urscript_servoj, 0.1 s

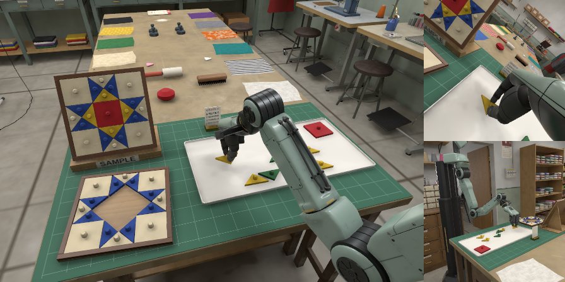R joints 12 12 113 -9 -89 13, 611 -124 60, 0 0 -100, 89 -46 0, 0, tips 20 43 148, 22 71 150, 8 53 86, -14 48 75. Torso joints 653. Base. Camera 245 339 583, 53 -57 -63, -73 -69 0
servoj([0.2032, 0.2055, 1.9783, -0.1622, -1.5562, 0.2221])
rq_move(255)
set_thumb([0.020, 0.043, 0.148])
set_index([0.022, 0.071, 0.150])
set_middle([0.008, 0.053, 0.086])
set_ring([-0.014, 0.048, 0.075])
set_torso([0.653])
set_base([0.000, 0.000, 0.0000])

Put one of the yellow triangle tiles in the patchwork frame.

servoj([0.1847, 0.2305, 2.0081, -0.1136, -1.6016, 0.1490])
set_thumb([0.020, 0.052, 0.145])
set_index([0.023, 0.063, 0.147])
set_middle([0.008, 0.052, 0.081])
set_ring([-0.014, 0.049, 0.072])
